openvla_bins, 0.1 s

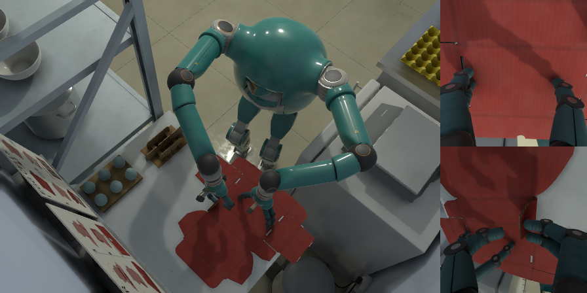R 5 207 1371, 18 64 75, -71 -45 55, 30, tips 0 -23 130, 12 23 131, -12 26 132. L 132 240 1407, -13 55 83, -72 -63 30, 126, tips 0 76 145, 12 -74 147, -12 -74 146. Base. Camera 1376, 4 -45 -89

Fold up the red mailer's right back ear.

129 111 126 126 131 135 56 128 128 128 128 128 128 128 128 128 128 128 127 128 128 128 238 128 127 128 128 128 128 128 128 128 128 128 128
